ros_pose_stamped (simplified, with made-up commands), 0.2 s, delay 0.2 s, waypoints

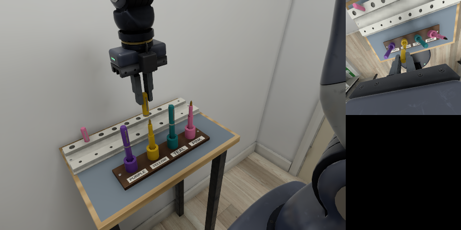R 469 51 187, 0 0 -100, 0 -100 0, 15. Base. Camera 81 258 434, 66 -49 -57, -61 -79 -3
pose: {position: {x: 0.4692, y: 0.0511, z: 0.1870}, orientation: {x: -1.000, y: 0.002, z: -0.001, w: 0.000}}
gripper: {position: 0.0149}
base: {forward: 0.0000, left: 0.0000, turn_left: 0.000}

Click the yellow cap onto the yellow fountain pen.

pose: {position: {x: 0.4636, y: 0.0475, z: 0.1816}, orientation: {x: -1.000, y: 0.002, z: -0.001, w: -0.001}}
gripper: {position: 0.0000}
base: {forward: 0.0003, left: 0.0007, turn_left: -0.001}
